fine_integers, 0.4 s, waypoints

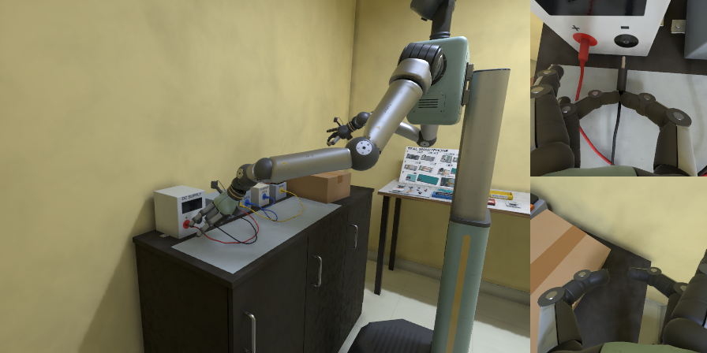R 588 -277 1138, 82 6 -57, 32 -87 37, 21, tips 0 -20 129, 23 102 129, 0 18 131, -23 103 129. L 608 615 903, 58 15 -80, 4 -99 -16, 0, tips 0 11 130, 23 -76 146, 0 -6 133, -23 -75 146. Base. Camera -95 1273 1270, 58 -79 -20, -81 -59 1
58777,-27748,113838,25395,7036,13443,2100,0,-2024,12914,2303,10237,12942,0,1846,13111,-2303,10254,12903,60849,61528,90335,-28349,146,-9085,0,0,1141,12976,2303,-7592,14600,0,-572,13254,-2303,-7537,14565,0,0,0

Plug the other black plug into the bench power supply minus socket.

58844,-27720,113809,25404,7031,13453,2157,0,-2012,12919,2303,10249,12965,0,1795,13120,-2303,10228,12932,62219,61344,90761,-28759,93,-7709,15,0,-118,12111,2303,-7599,14543,0,1314,11843,-2303,-7629,14591,2,-1,-2
